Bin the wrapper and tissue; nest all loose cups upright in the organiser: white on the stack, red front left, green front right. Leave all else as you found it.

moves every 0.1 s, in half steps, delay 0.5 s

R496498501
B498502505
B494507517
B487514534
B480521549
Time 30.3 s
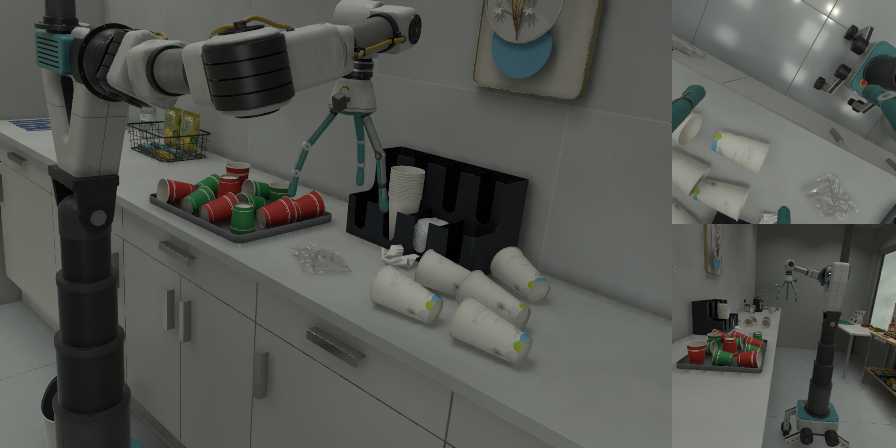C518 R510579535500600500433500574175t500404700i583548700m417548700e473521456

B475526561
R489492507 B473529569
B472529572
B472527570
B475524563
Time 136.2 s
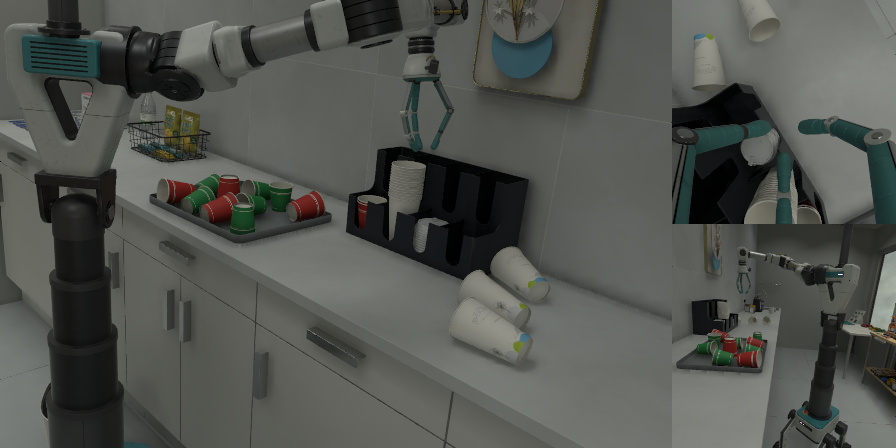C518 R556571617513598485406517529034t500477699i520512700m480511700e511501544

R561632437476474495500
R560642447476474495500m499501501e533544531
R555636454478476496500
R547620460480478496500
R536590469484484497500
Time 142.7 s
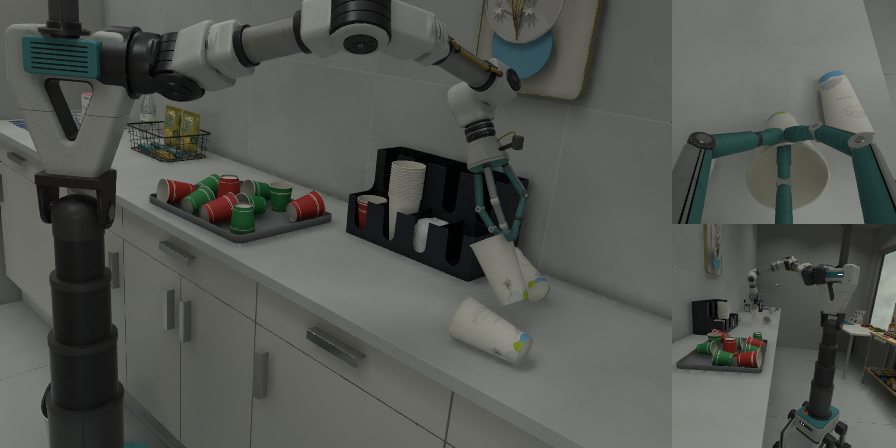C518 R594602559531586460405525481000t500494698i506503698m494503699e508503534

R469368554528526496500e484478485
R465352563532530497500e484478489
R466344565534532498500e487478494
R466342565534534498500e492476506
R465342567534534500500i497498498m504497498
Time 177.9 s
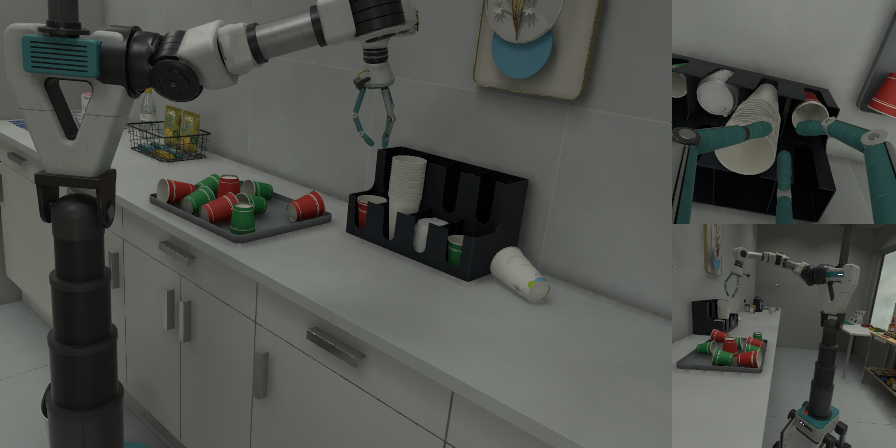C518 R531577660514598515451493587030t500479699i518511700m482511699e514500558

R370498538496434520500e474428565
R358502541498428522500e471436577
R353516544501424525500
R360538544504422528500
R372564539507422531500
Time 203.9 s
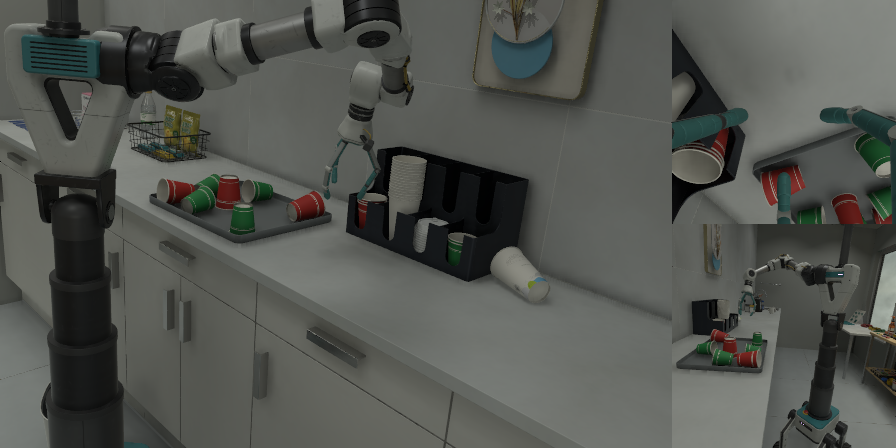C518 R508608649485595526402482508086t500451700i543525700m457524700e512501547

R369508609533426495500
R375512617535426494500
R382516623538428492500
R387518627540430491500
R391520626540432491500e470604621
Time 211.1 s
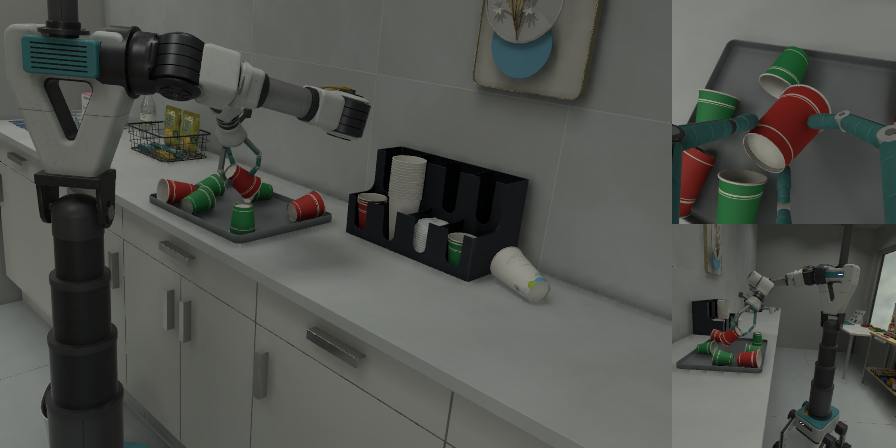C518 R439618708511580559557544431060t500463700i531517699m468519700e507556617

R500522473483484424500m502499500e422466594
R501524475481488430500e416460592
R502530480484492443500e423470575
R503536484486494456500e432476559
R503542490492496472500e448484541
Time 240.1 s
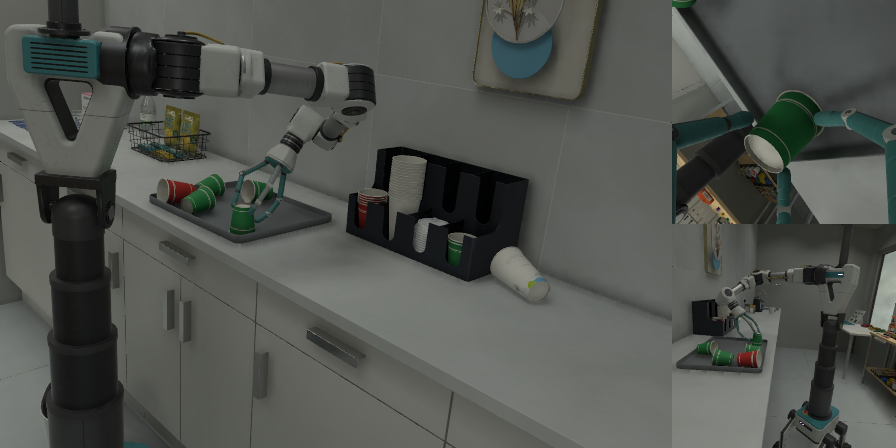C518 R451633666454579459587531462070t500458699i536521699m465521699e510542617

R499496498t500506500i496497500m507495499
R499490498i498499500
R499480498t500504499i499500500m504495499
R497462497t500503499i501501500m503495499
R497442497t500502500m501496500
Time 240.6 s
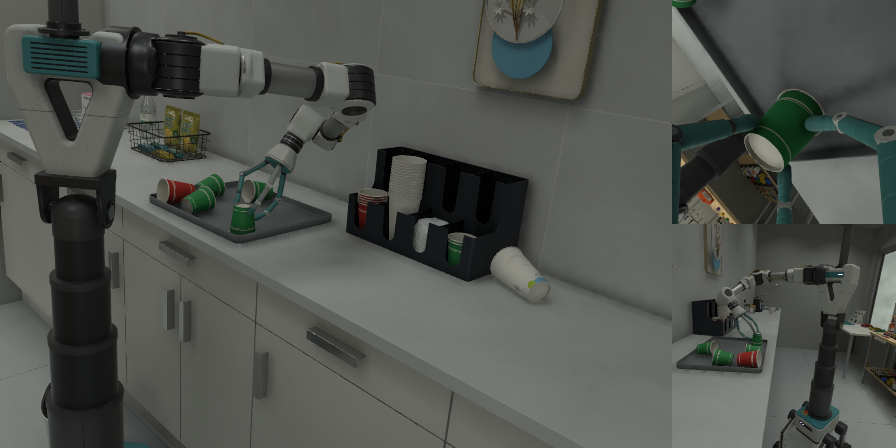C518 R451633666454579459587531462055t500464699i526515698m470518699e510542617

R496424499t500501500i503501500e508472488
R499416498m501497500
R498424499t500501500i502501501
R499442498m501498500
R497466497t500501500
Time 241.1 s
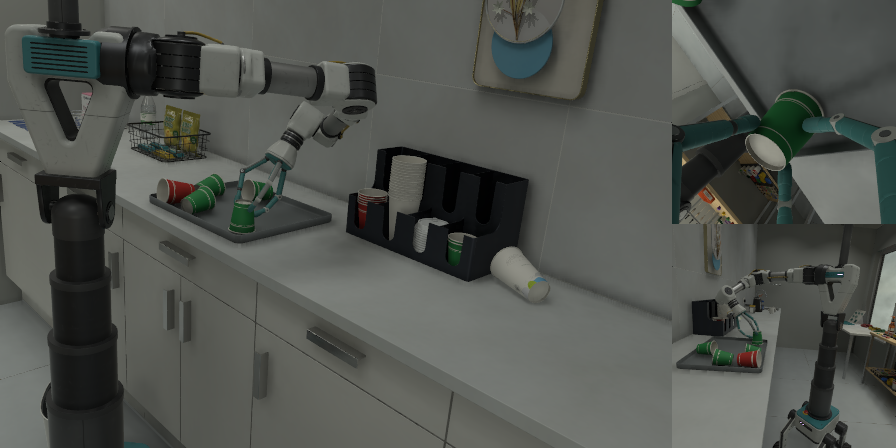C518 R451630666454579459587531462053t500465699i525515699m471518699e511541617

hold
hold
R499496498
Rm501499500
Ri501501500
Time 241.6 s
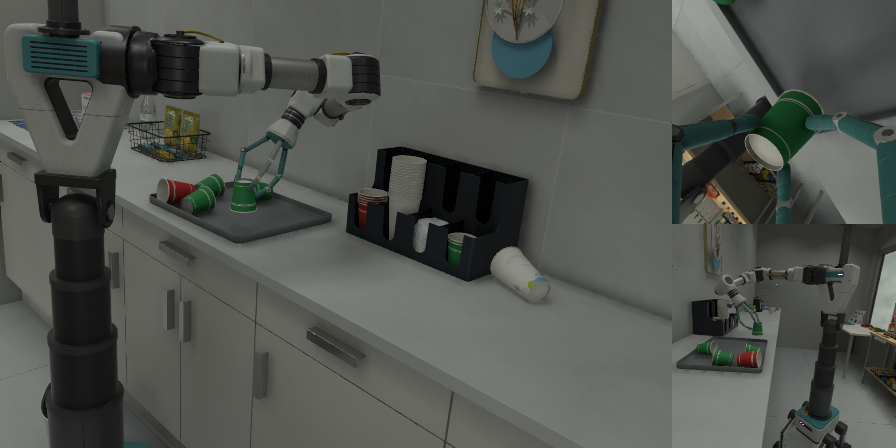C518 R451616666454579459587531462056t500464699i528516699m470517700e512536614

hold
hold
R498498499
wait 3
R498498501500500494500
R498500508500502485500
R497500516500504473500m502499499
R497502524501506461500
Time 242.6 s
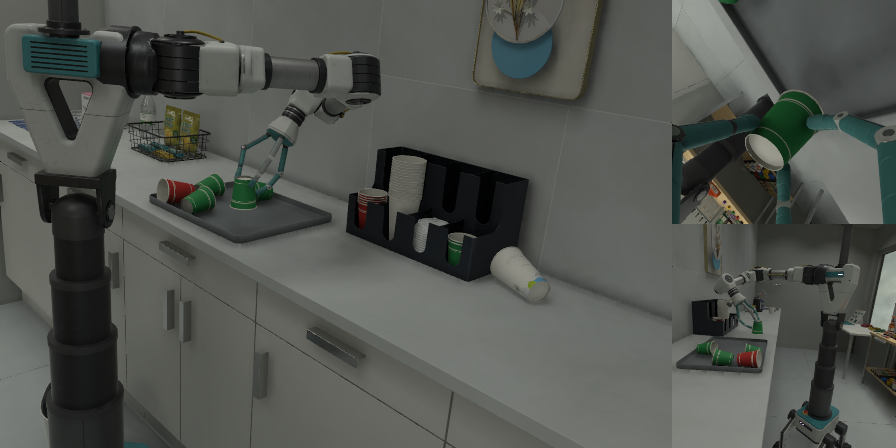C518 R452615667454579459587531462057t500464699i529517699m470517700e512536614

R499502533503508447500
R499506539506510437500m501499500
R500506544508512431500e454462572
R497508545510514430500e446456576
R499508546515516429500
R500510544519516430500
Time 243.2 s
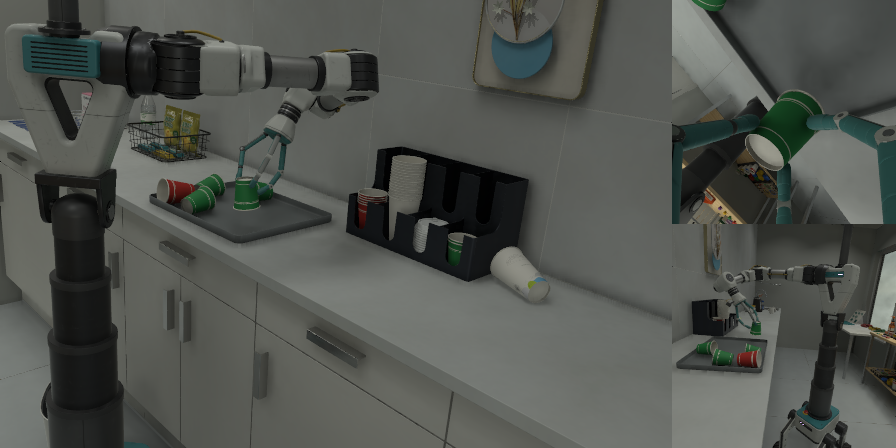C518 R452615669463583459589520460057t500464699i529517699m471517699e511534617

R500510542521514431500
R500512542524514434500
R498514541526514435500
R500514542530512436500
R500514542533512437500
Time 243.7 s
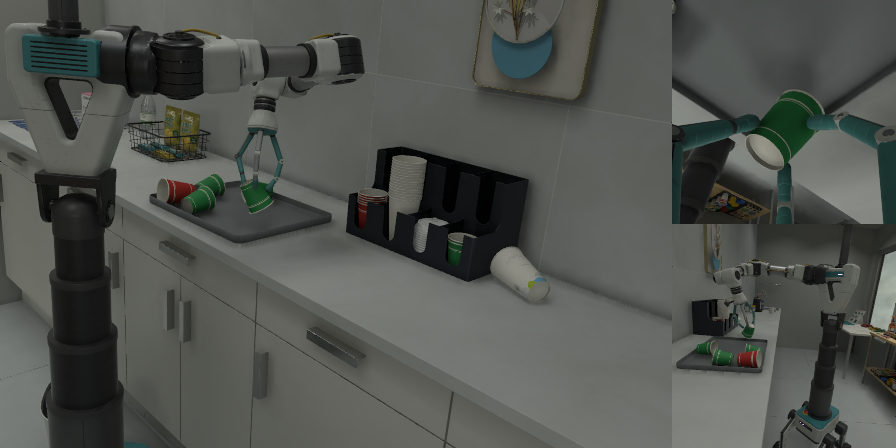C518 R455618678501594465586481452057t500464699i529517699m470518700e501526632

R500516542535510437500
R500518542539508439500
R503520540539506439500
R503522538540504443500
R502524534538502449500
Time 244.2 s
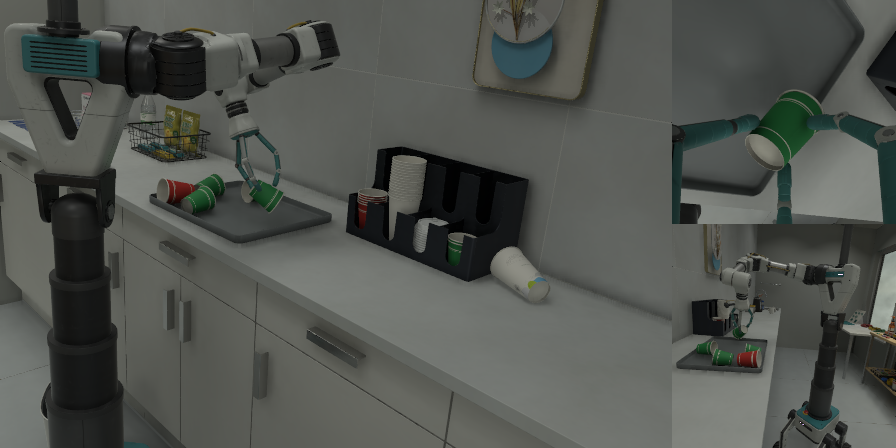C518 R458621688542588477564454439057t500464699i529517699m470518700e486522647

R502530528533502460500
R500536521526500470500m500498500
R500542513516500482500e456542516
R501546504e470536510
R499540502m501499500
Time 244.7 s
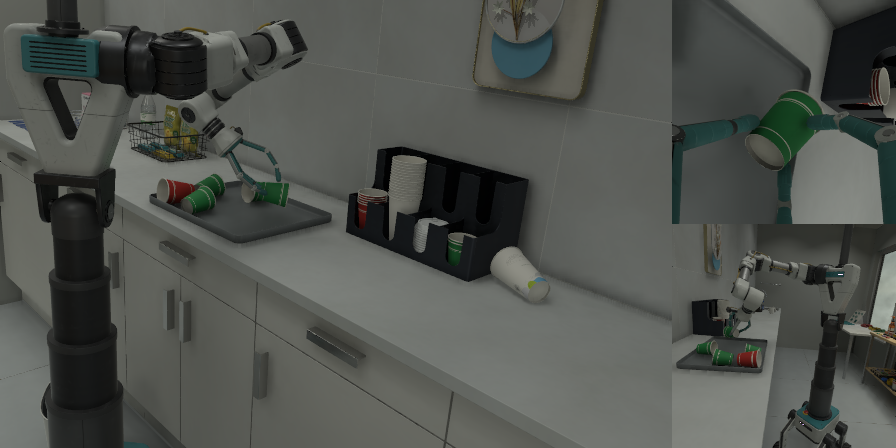C518 R461624698575566494538449423057t500464699i529517699m470518700e466524660

R499534498
R497522497
R497516497
Rt500501500m501500500
Rt500499500m499500500
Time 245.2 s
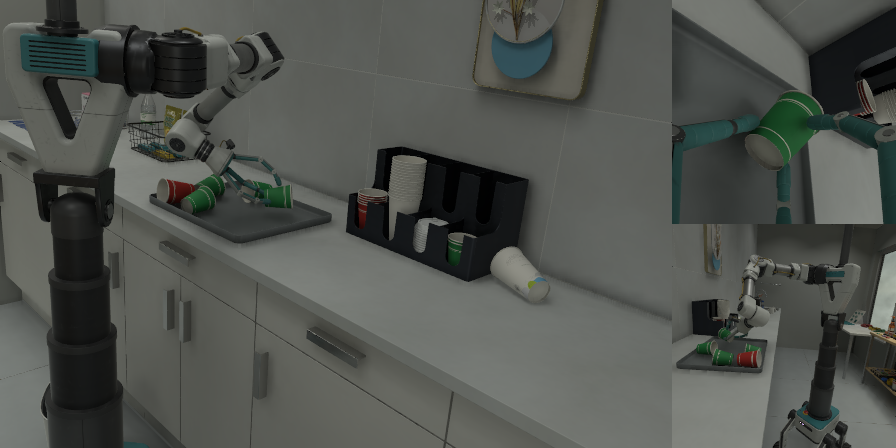C518 R463631703587549502527456414057t500464699i529517699m470517700e453533665

Rt500498500i501501500m498501500
Rt500497500i502501500
Rt500497500i503502500m497501500
Rt500494500i507504500m495503500
Rt500491500i510505500m492505500
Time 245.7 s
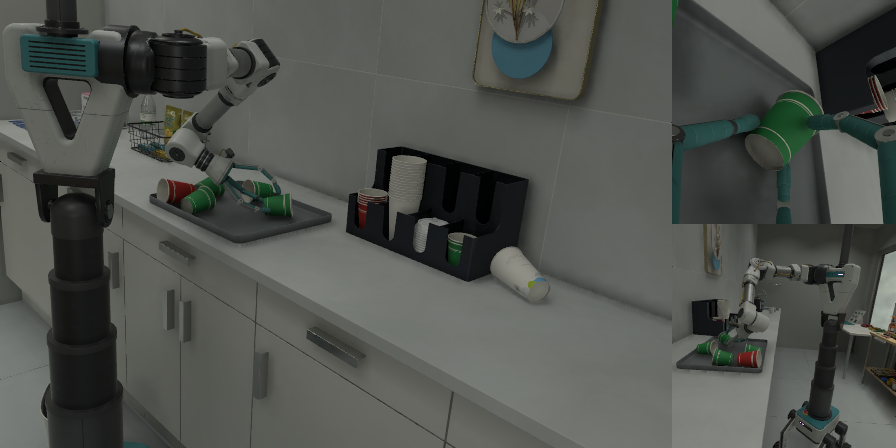C518 R463636703587549503527456414057t500464699i529517699m470518700e451537666

Rt500493500
hold
hold
hold
hold
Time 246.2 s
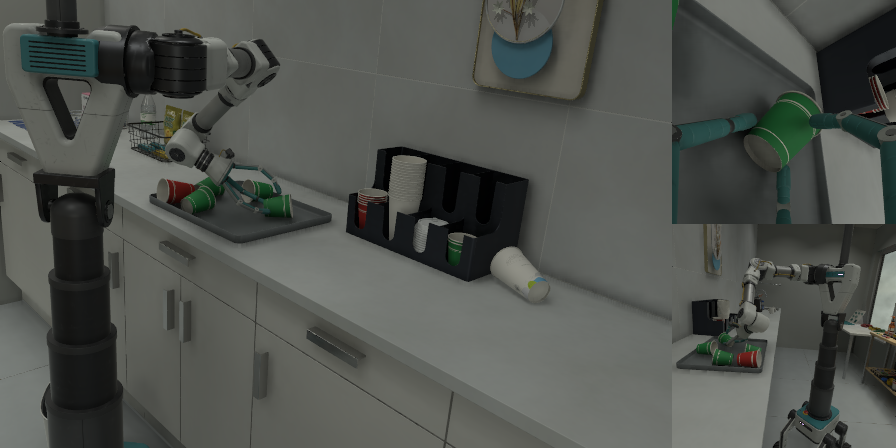C518 R463636703587549503527456414066t500460699i533519699m466519700e451537666

hold
R497490497
R496482499
R494468498
R492456498
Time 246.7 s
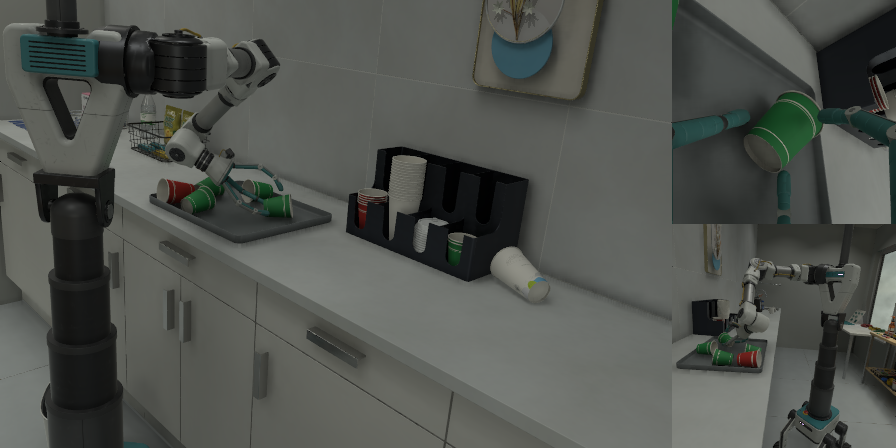C518 R463636703587549503527456414081t500453699i540523699m460523700e451537666

R493446496501500504500
R497440497500500513500t500503500i497499500m503499500
R507444498499500525500t500508500i493496500m507496500
R515452498499500537500t500512500i489494500m510494500
R521462498498500549500t500512500i490494500m510494500
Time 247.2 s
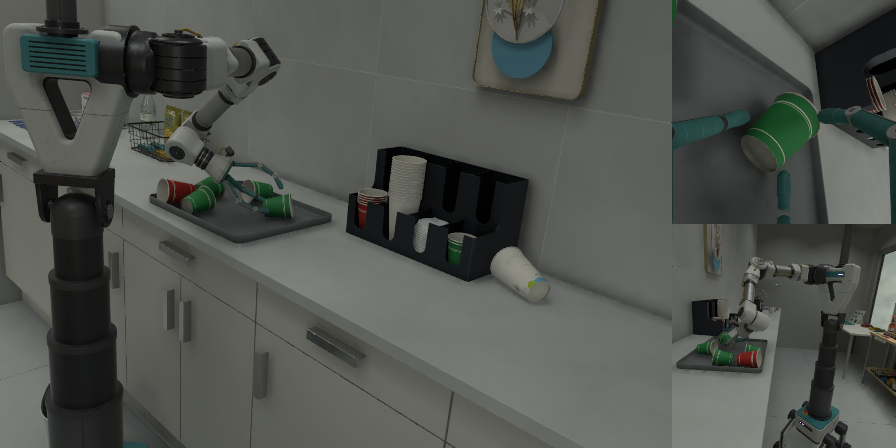C518 R463634703587549503527456414081t500453699i540523699m460523700e452535666

R528468498497500560500t500512500i490494500m511494500
R532472499497500566500t500512500i490494500m511494500
R534476500497500568500t500502499i497499499m503498499
R534478500497502568500t500506499i492496498m508495498
R534478500497502566500t500504500i497498500m503498500
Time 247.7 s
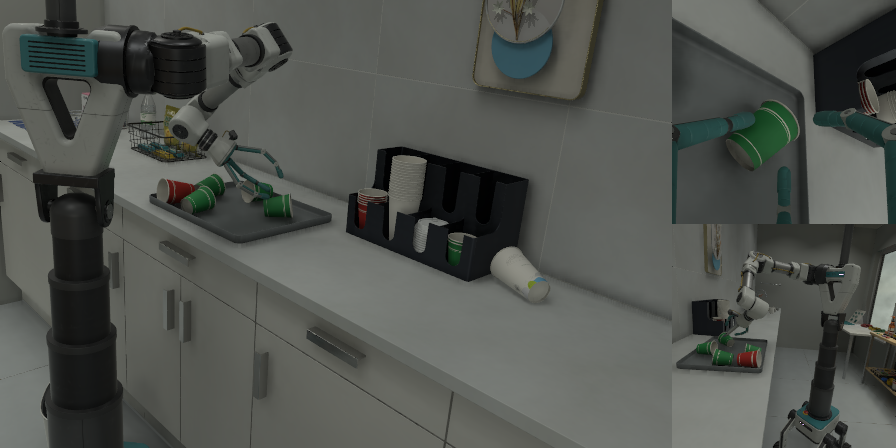C518 R463625703581558503532459415066t500461699i534519700m466520700e461525662

R534478500499500566500t500502500i497498500m503498500
R535480500499500566500t500504499i495497499m506497499
R535482500498500568500t500501500i500500501m501499500
R535484500498500568500t500505499i496497499m505497498
R535484500498500568500t500499501i502501501m497502501
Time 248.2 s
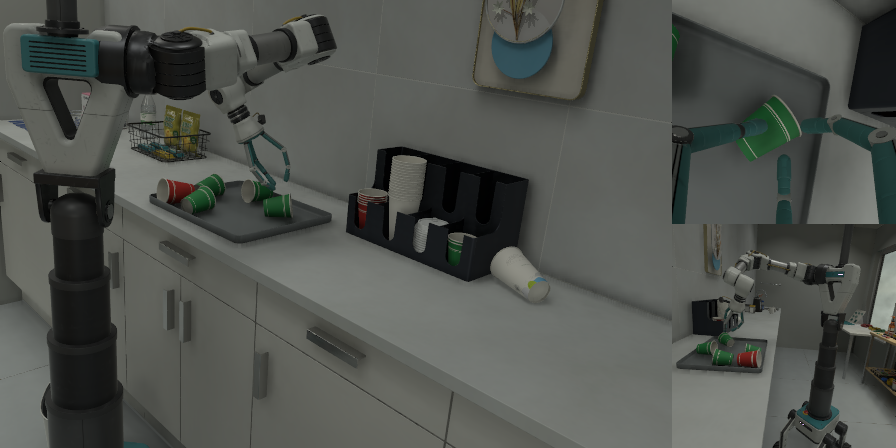C518 R467622703548588501547475415039t500474699i522513699m478513699e488519645

R537486501499500566500
R534488500499500560500
R529490500499500554500
R521492500500500542500
R513492500500500529500
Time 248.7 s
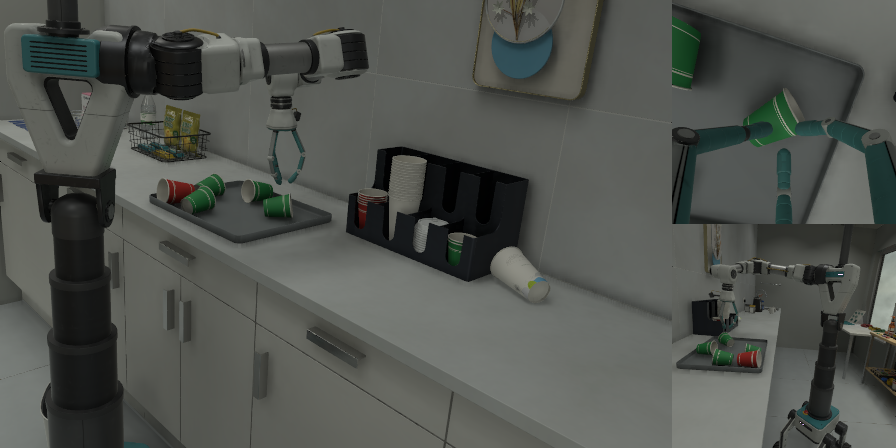C518 R471619703502600499553498415026t500480698i517510699m484509698e506525625

R505494497501500517500
hold
hold
R497498497
hold
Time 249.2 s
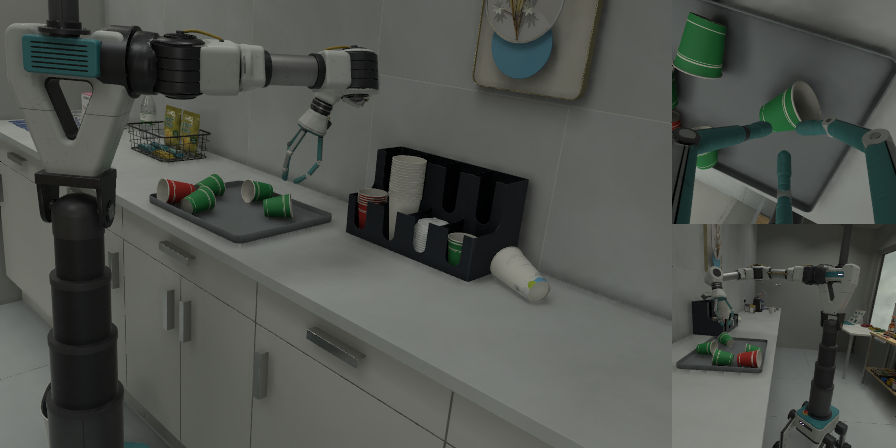C518 R476617704462592498549519415029t500479699i518510699m482511699e511533617

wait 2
R497506497
R497514497e497502510
R497530497
R494540498500502500500
R494546498
R492548498
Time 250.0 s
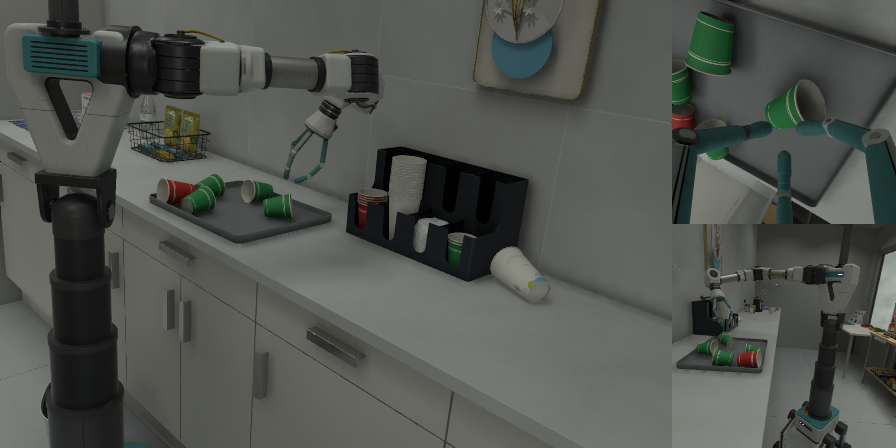C518 R476616704455589499548523415029t500479699i518510699m482511699e511535616

R488542497
R484534497
R482520497
R482510497
hold
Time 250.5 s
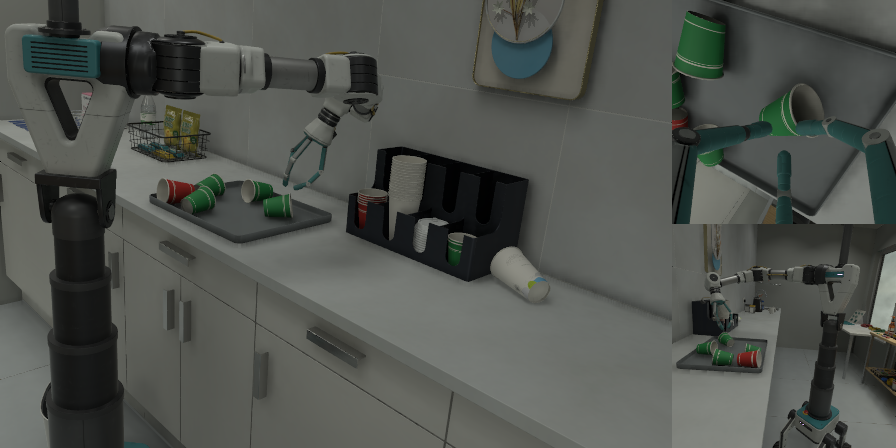C518 R476622704455589499547523415029t500479699i518510699m482511699e511536617

hold
hold
Rt500502500i498499500m502499500
Rt500504500i496498500m504498500
Rt500504500
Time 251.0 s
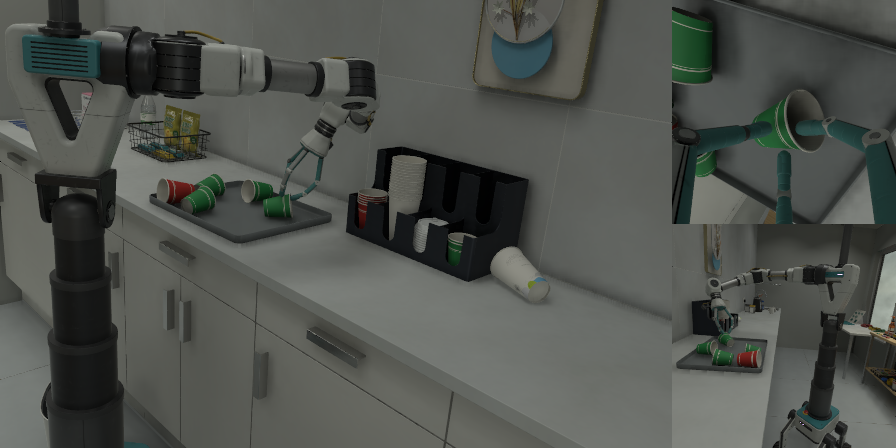C518 R474629704455589499547523415029t500479699i518510699m482511699e510539618

Rt500504500i496498500m504498500
Rt500504500i496498500m504497500
Rt500504500
Rt500504500i496498500m504498500
Rt500504500i496498500m504498500
Rt500504500m504498500
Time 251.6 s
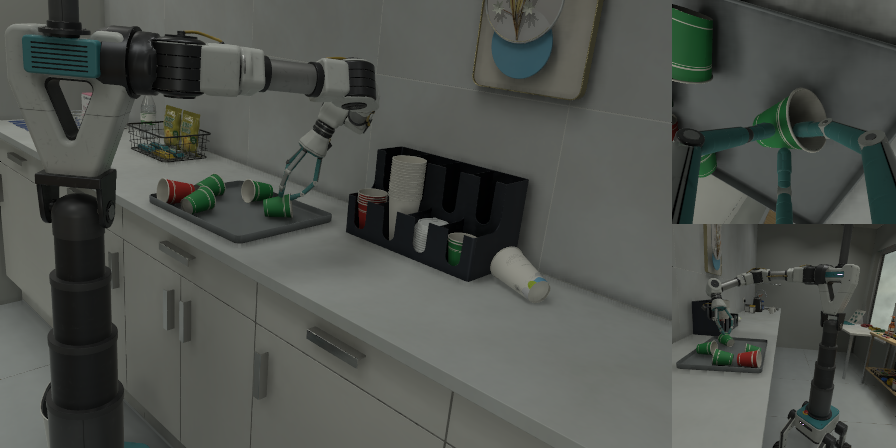C518 R473630704455589499547523415021t500483699i515508699m486509699e510539618

Rt500501500i501500500m499500500
Rt500503499i495497498m505497498
Rt500504498i493495497m507496497
R497496497i494496498m505497498
R490492497
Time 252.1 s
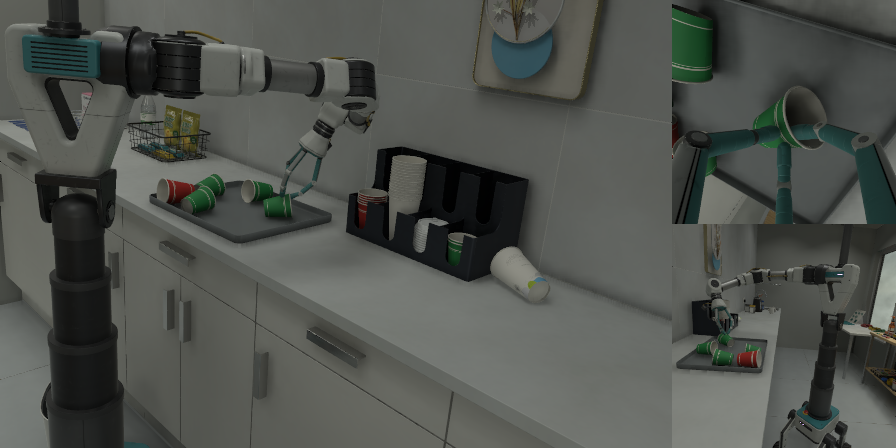C518 R473630704455589499547523415010t500489699i510506700m491506700e510539618

R482484497m504499499
R466474496
R455464497
R453448496
R463434497i497499499
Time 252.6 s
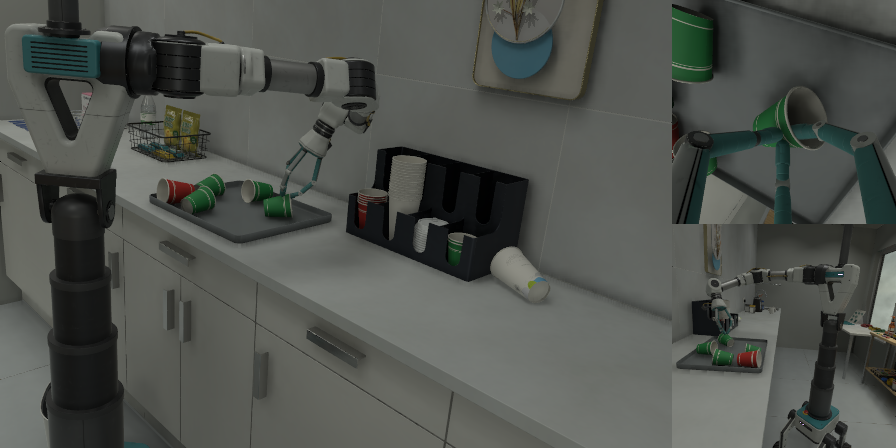C518 R473629704455589499547523415006t500492698i510505699m492503698e510539618

R476432497t500501500
R488440497i498499499
R495460496
hold
hold
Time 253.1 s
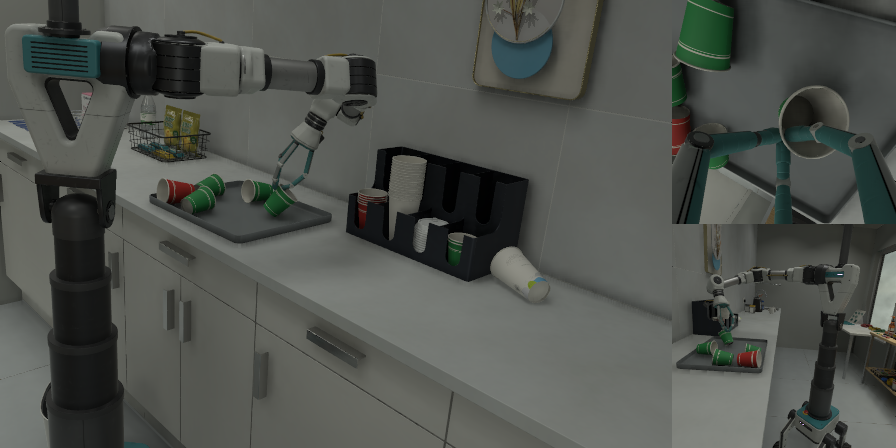C518 R466623704455589499547523415002t500493698i507503698m494502698e510537618

hold
hold
R503488488501498498500
R512478474503496497500
R527458452506492493500
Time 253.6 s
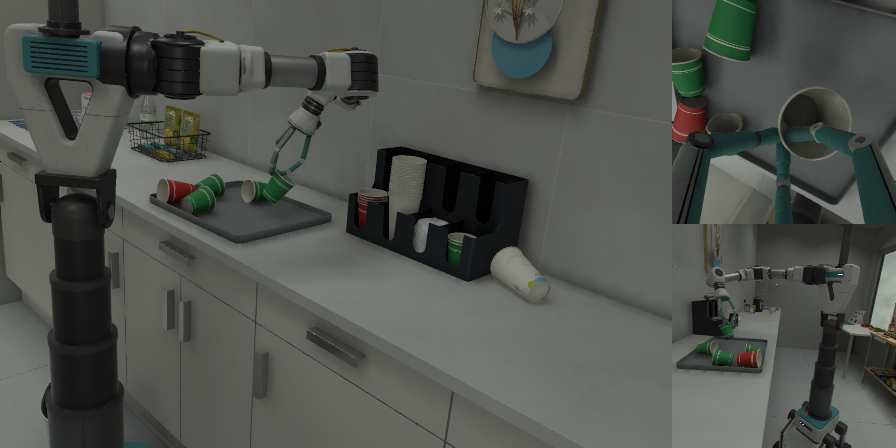C518 R464614703455589499547523415001t500493698i507504698m494502698e511534617

R540440430509488490500
R555420408511484484500e535476402
R565408394511482483500e536478387
R570400385512480481500
R570402383511480483500
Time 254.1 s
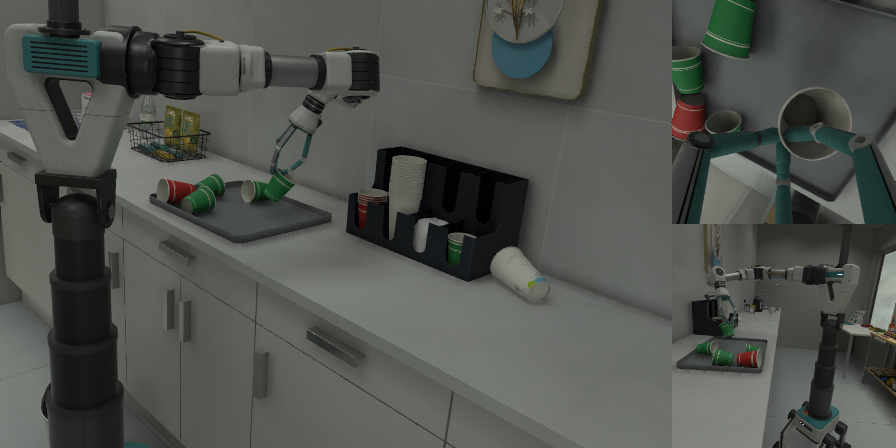C518 R466613702456590499548523415001t500493698i507504698m494502698e512533615

R575412387511480483500
R583426391510480482500
R594446394510480480500t500502500i497498499m503499499
R604462397508480479500i496498499m504499499
R614478398508480479500i496497499m505498499
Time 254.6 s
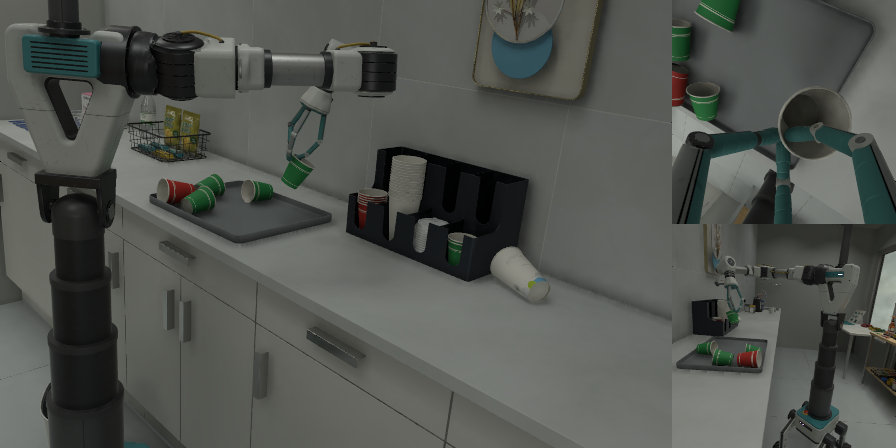C518 R478596683465594503560524424001t500493698i507504698m494502698e519529595

R621488401508480481500i497498499m503499499
R625494402508480481500e488542409
R628498400506478479500
R627502404506478479500e482524413
R627506409506480479500e481502417
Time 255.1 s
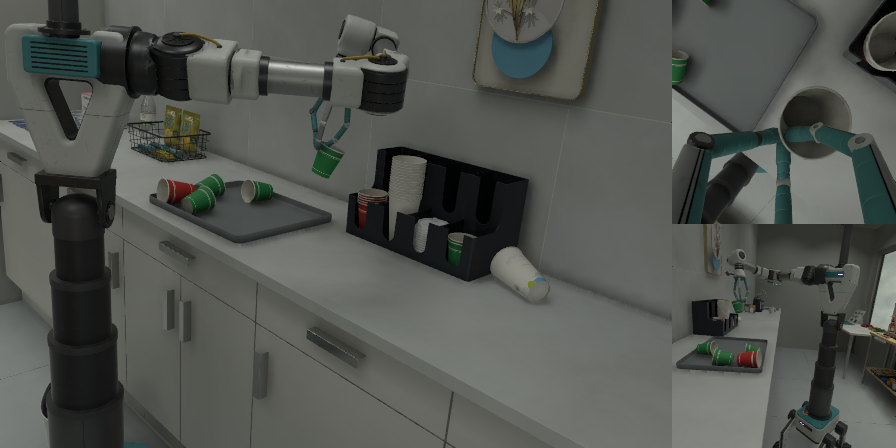C518 R498584661478597507573521435001t500493699i506503698m494503698e521534572

R629512417506480479500e482490428
R632518427506480479500
R638528435504478478500
R644536443505478476500
R646542445505478476500e492508479
